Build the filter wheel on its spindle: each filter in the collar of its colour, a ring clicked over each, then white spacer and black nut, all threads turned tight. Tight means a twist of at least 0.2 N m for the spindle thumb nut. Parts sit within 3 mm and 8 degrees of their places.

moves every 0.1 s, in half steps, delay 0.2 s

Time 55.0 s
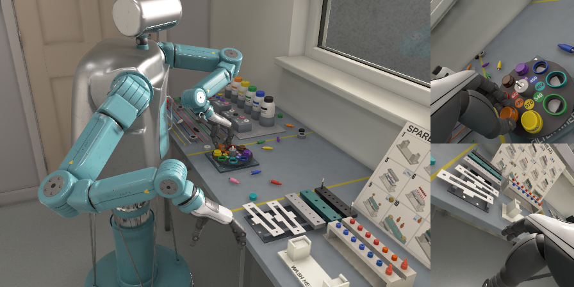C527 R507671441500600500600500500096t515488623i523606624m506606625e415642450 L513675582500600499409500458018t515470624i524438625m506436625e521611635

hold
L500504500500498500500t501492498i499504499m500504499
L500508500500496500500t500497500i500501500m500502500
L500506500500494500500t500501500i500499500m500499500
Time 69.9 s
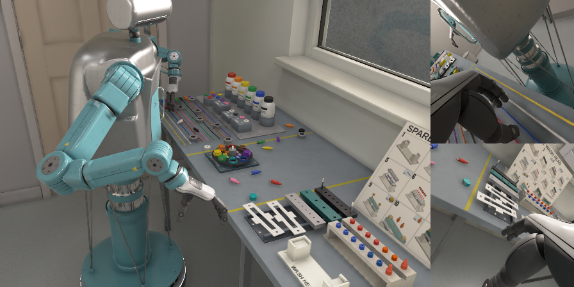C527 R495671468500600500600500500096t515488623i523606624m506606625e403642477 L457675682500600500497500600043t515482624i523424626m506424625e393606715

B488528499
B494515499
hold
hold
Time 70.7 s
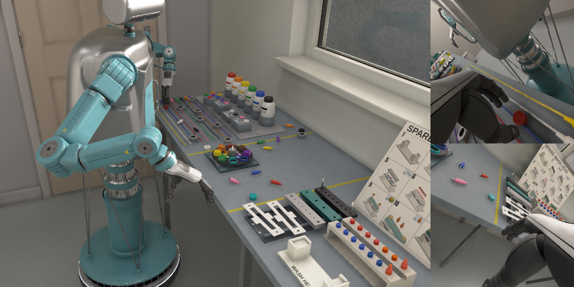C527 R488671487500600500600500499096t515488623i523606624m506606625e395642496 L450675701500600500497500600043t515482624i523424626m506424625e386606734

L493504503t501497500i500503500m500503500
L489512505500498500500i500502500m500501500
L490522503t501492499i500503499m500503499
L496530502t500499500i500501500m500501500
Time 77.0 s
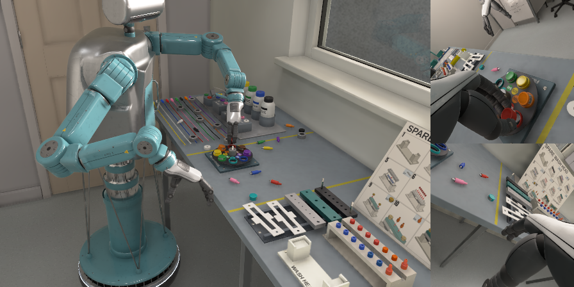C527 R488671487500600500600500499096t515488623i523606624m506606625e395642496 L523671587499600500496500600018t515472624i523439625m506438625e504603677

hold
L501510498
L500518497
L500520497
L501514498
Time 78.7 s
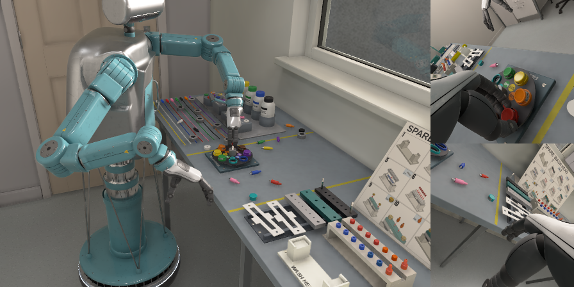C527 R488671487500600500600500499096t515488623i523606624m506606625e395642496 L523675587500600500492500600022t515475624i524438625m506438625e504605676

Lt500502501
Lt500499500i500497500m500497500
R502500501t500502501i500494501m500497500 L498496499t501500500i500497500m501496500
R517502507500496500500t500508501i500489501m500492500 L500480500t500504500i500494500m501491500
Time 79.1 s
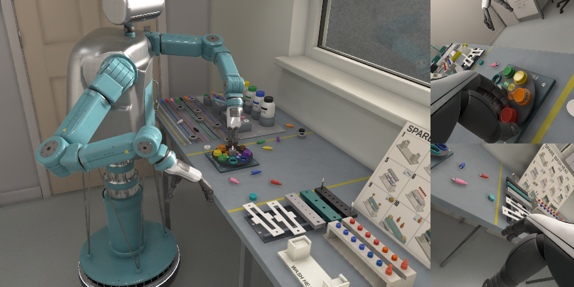C527 R488671487500600500600500499096t515488623i523606624m506606625e395642496 L523675587500600500492500600033t515479624i524431625m506430625e504605676

R536502518500490500500t500512501i501486501m500488500 L502456501t500505500m501490500
R563504529500484500500t500513501i501488500m500488500 L503426510500498500500m500494500e499452516
R582504540500478500500i500489500m500488500 L507406525500496500500m500501500
R593504545500476500500i500489500m500488500 L513402544500492500500
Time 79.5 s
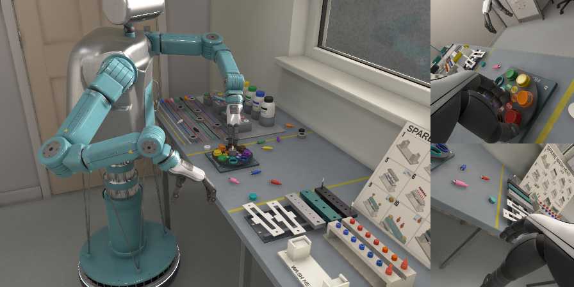C527 R491672489500600500600500503088t515494624i524594626m506599625e398641494 L523671587500600500492500600042t515481624i524425625m507422625e504603677

R594506547501476498500t500503498i500489500m500488500 L517412563502488501500
R596506548501476498500t500507499i500495500m500489500 L521428578502484501500e478456570
R593506548501476498500t500510500i500496500m500495500 L525444590500482500500e473464574
R588504542501478498500t500506500i500499500m500499500e597482494 L527462594500482500500e469478576
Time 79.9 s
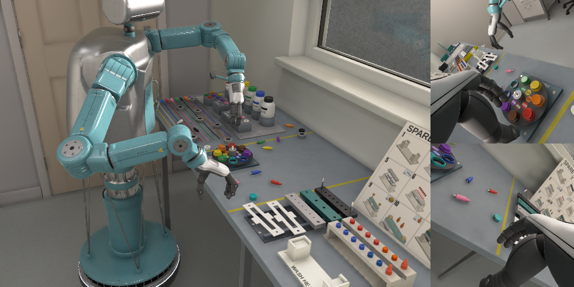C527 R510673497500600500598500519062t515504625i524580626m506583625e416635485 L525652595500600500486500599044t515483624i524424625m507423625e502592686

R583504538501480498500t500510500i499493499m500494499e592516515 L527474594500482500500e467490572
R572506536501482498500t500501500i500499500m500498500 L527484597502482501500e465500571
R558506528498484499500t500503500i500499500 L528492603500480503500e462502568
R535504517498490499500i500503500 L528494607500478500500e459504566
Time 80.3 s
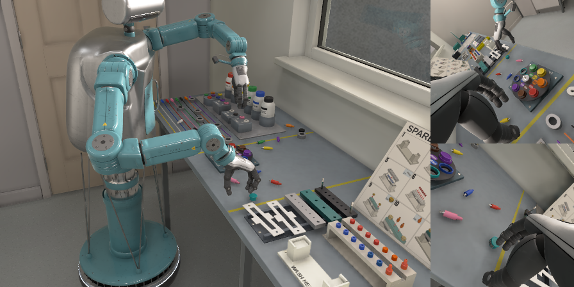C527 R528674506499600500594500534047t515514625i524575625m506577625e436632483 L531642614501600500473500596044t515483624i524424625m507423625e496587702

R514502508t500502500i500502500 L526498609500478500500e456506562
R502500501 L526500609502480501500e454508558
L525500610502480501500e452508554
L522502611500478500500e454508548
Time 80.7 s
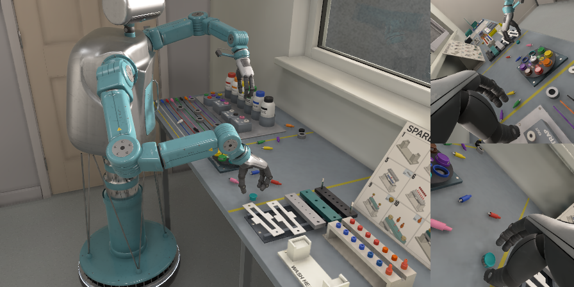C527 R536675510500600499591501542044t515516625i524576625m506576625e446636487 L537641636500600500459500591044t515483624i524424625m507423625e487588717

L520502611500478500500
L518500610500478500500
L515498611502478501500
L512500611502478501500
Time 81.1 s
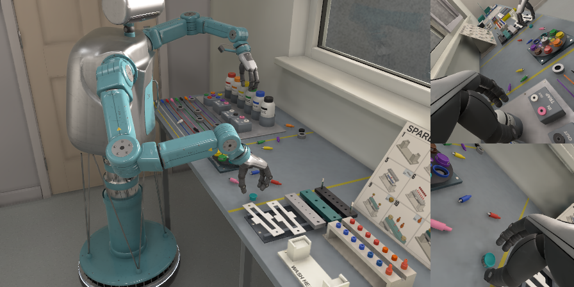C527 R536675510500600500591500541044t515517625i524576625m506576625e445636487 L543641659500600500446500584044t515483624i524424625m507423625e478590728

L512500611501480498500
L510500612501480498500e461502524
L507500612500478500500
L504498613502478501500
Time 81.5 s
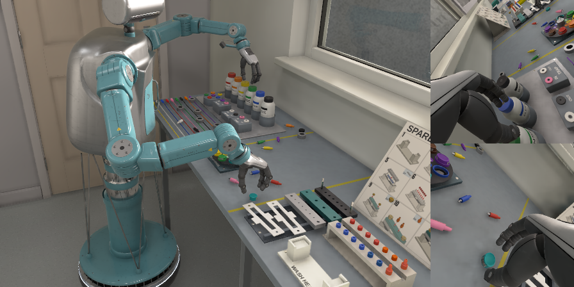C527 R536675510500600500591500541044t515517625i524576625m506576625e445636487 L546641683500600500433500575044t515483624i524424625m507423625e468593735

L502500612502478501500
L502502612500478500500
L500504612500478500500
L497508613503480500500
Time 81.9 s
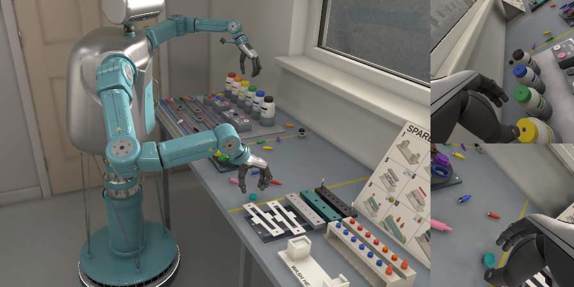C527 R536675510500600500591500541044t515517625i524576625m506576625e445636487 L548641706500600500422500563044t515483624i524424625m507423625e461594739

L496516610503480500500
L499528607500480500500e496504502
L498542604500480500500
L500556595501482498500
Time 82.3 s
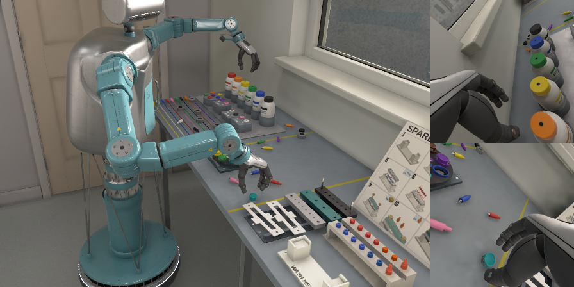C527 R536675510500600500591500541044t515517625i524576625m506576625e445636487 L548643730500600500414500551044t515483624i524424625m507423625e457596741

L499572582503484500500
L500588563502488501500
L500600546500492500500
L500592527501494498500
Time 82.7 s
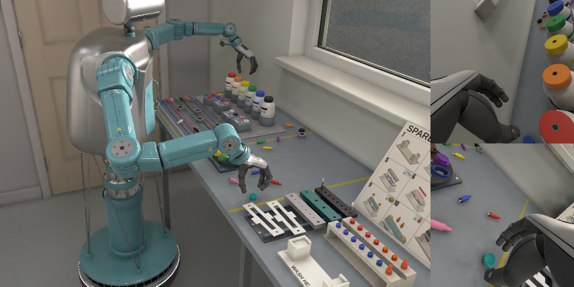C527 R536675510500600500591500541044t515517625i524576625m506576625e445636487 L548654750500600500408500539044t515483624i524424625m507423625e459599741

L500572514
L499542504
hold
L501502498
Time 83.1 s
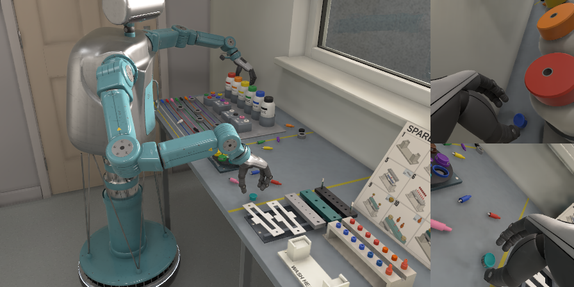C527 R536675510500600500591500541044t515517625i524576625m506576625e445636487 L548673756500600500406500535044t515483624i524424625m507423625e464607738

hold
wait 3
L501498498
hold
hold
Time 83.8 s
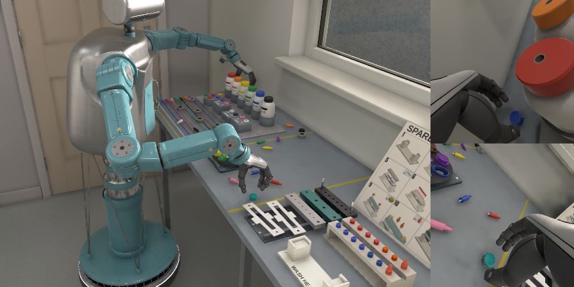C527 R536675510500600500591500541044t515517625i524576625m506576625e445636487 L548675756500600500406500535044t515483624i524424625m507423625e464608738

R502520501t500502500i500499500m500499500
R503536502t500505500i500495500m500495500
R500536503t500505500
R500522500t500505500i500495500m500495500
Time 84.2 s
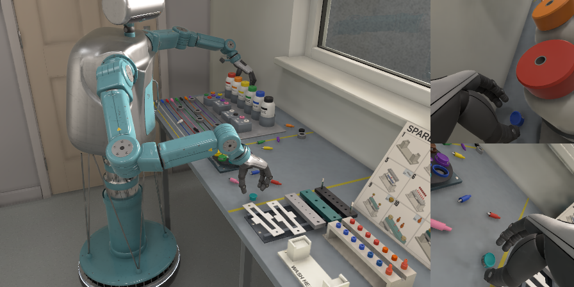C527 R536676510500600500591500541044t515517625i524576625m506576625e445636487 L548674756500600500406500535044t515483624i524424625m507423625e464608738

Rt500505500i500495500m500495500
R500504500t500505500i500495500m500495500
Rt500505500i500495500m500495500
Rt500505500i500495500m500495500
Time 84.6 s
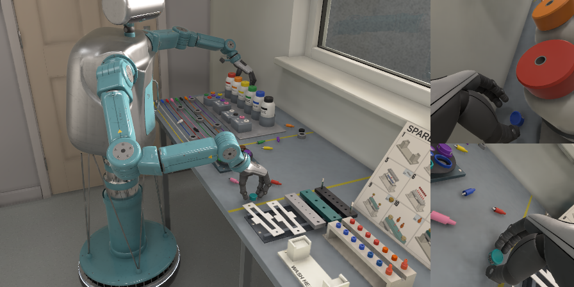C527 R537681510500600500591500541031t515523625i524570625m506569625e445639488 L548674756500600500406500535044t515483624i524424625m507423625e464608738

Rt500505500i500495500m500495500
Rt500505500i500495500m500495500
Rt500503499i500499499m500499499
Rt500508497i499497498m500498498
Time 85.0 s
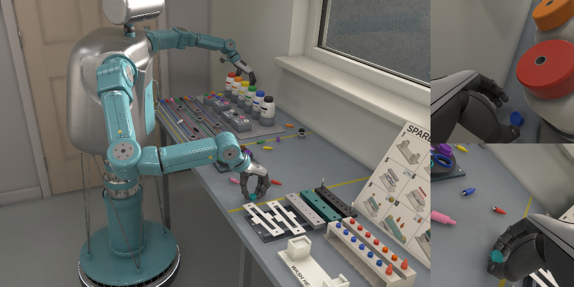C527 R537681510500600500591500541021t516528625i524564626m506564626e445639488 L548674756500600500406500535044t515483624i524424625m507423625e464608738

Rt501512496i499496498m500496497
Rt501512497i499495499m500495498
Ri499494499
hold
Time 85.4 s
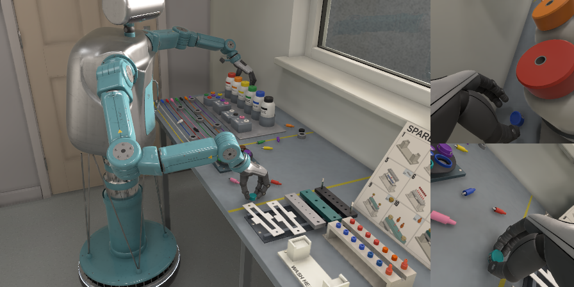C527 R537681510500600500591500541019t515530624i524564625m506563625e445639488 L548675756500600500406500535044t515483624i524424625m507423625e464608738

Rm500494498
R499492504
R496478512
R489470534
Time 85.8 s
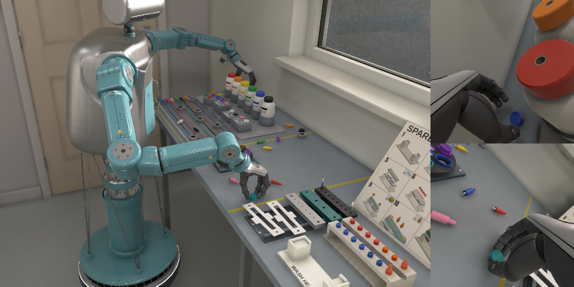C527 R537681510500600500591500541018t516530624i524563625m506563625e445639488 L548675756500600500406500535044t515483624i524424625m507423625e464608738

R480472567
R473480591
R469484600
R469484600
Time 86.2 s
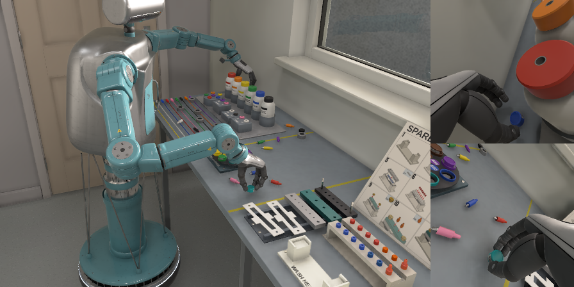C527 R535676517500600499591500541018t516530624i524563625m506563625e445638488 L548674756500600500406500535044t515483624i524424625m507423625e464608738

R471484601
R471484601
R471484601
R474486589503498500500
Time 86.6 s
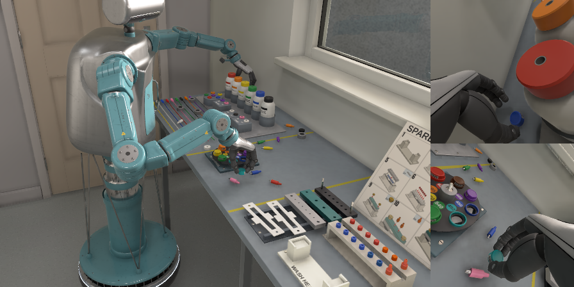C527 R529673538500600499591500541018t516530624i524563625m506563625e448642491 L548674756500600500406500535044t515483624i524424625m507423625e464608738

R479492568
R487496542
R495498518
R499500504
